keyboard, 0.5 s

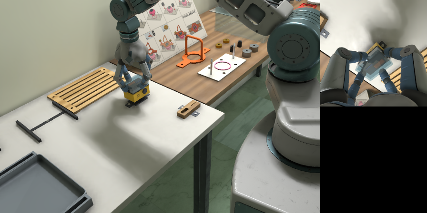R -121 569 919, 0 100 1, -73 -1 68, 46, tips 0 -32 156, 47 0 157, 0 33 157, -47 0 157. Base. Camera 648, -4 60 80, 100 6 0

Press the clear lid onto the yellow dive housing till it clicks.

> f10 x15 thumb 0 -1 1
